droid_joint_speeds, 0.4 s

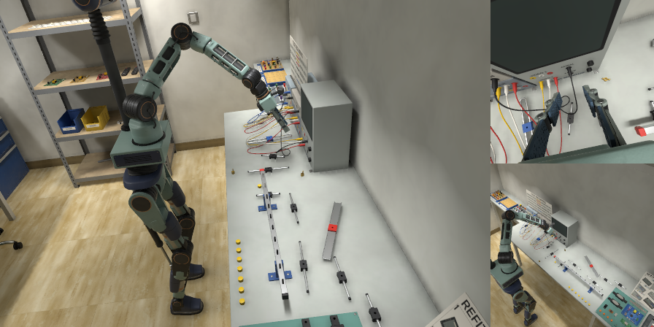R joints -48 49 -53 103 -107 -30 135, 650 84 210, 48 0 -88, -1 -100 0, 50. Torso joints 444. Base. Camera 447 -1410 994, 0 84 -55, 99 -6 -10

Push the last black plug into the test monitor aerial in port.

[-0.28, -0.27, -0.23, 0.28, -0.18, -0.01, 0.07, 0.64, 0.000, 0.000, 0.000, 0.000]
